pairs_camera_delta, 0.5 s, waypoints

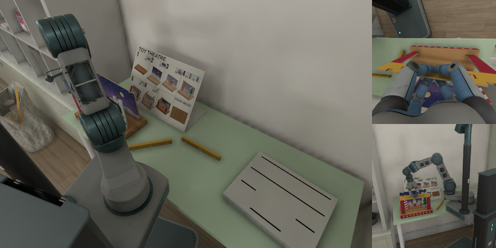R -443 -120 963, 14 78 61, -11 -60 79, 5, tips 0 -12 156, 12 0 156, 0 12 156, -11 0 157. Base. Camera 809, 0 -71 -71

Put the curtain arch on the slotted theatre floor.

position x=+2 y=+7 z=+7 grip=-5 thumb thumb_x=-1 thumb_y=+19 thumb_z=-12 index index_x=-28 index_y=-2 index_z=-20 middle middle_x=-2 middle_y=-26 middle_z=-17 ring ring_x=+30 ring_y=-2 ring_z=-21 | base forward=+0 left=+0 turn_left=+0.0
